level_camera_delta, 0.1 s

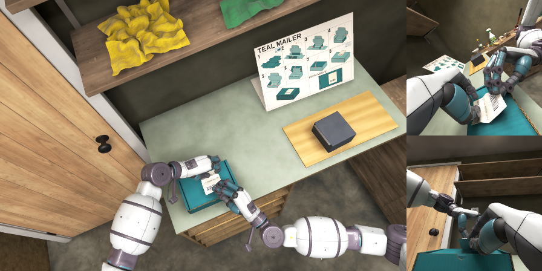R -107 1104 292, -81 28 52, 4 -86 52, 0, tips 21 49 153, 30 64 154, 6 64 154. L -136 1112 365, 24 96 11, -85 26 -46, 18, tips 23 -42 151, 30 -80 155, 6 -81 154. Base. Camera 1200, -13 90 42, 99 15 0

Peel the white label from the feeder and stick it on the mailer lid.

R500500501500500500500t500506498i500495498m500497499 L503512501500500499510t498510503i500500500m500500500 B500500500
